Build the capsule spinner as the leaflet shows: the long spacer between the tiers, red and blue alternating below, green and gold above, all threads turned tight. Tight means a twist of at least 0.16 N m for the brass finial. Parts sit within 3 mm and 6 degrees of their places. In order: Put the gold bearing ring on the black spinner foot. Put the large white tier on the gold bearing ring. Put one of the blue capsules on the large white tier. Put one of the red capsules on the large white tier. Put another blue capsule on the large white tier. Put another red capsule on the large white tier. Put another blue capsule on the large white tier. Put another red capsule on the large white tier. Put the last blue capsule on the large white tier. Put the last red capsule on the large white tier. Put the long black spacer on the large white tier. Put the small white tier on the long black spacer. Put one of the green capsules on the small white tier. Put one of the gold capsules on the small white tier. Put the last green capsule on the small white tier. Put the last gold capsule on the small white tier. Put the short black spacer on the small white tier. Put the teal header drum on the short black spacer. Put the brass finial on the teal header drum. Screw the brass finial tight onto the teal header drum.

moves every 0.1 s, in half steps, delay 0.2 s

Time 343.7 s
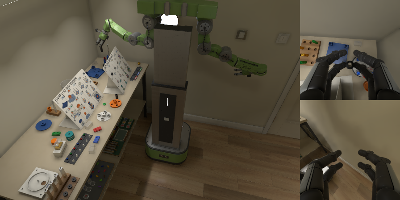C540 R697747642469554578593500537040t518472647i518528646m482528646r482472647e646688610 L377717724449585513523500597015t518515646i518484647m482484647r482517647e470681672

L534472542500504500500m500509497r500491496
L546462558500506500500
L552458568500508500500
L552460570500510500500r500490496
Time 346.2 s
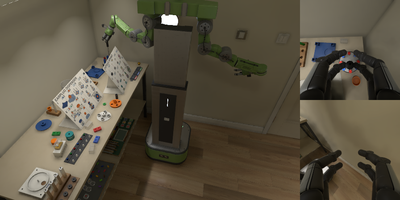C540 R697747642469554578593500537040t518472647i518528646m482528646r482472647e646688610 L389717747450585517533500594015t518515646i518484647m482484647r482516647e472679681

L501548498502500505500r500488496
L503540497504500511500
L504530495506500520500m500511496
L504518495511500529500
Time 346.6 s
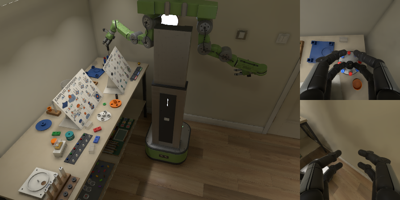C540 R697747642469554578593500537040t518472647i518528646m482528646r482472647e646688610 L389728747447583518533500594015t518515646i518484647m482484647r482516647e474684680

L507514494513500534500
L507512494513500534500
L506512496511500534500
L503516497507500523500m500511496
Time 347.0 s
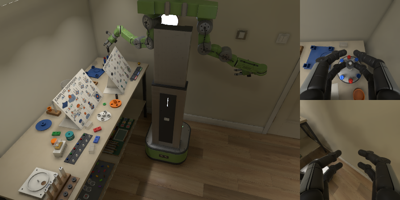C540 R697747642469554578593500537040t518472647i518528646m482528646r482472647e646688610 L390731746431568524533500595015t518515646i518484647m482484647r482516647e483693673

L501524498504500511500
L498538499502500501500
L496556498500500496500r500487496
L496572498m500511495
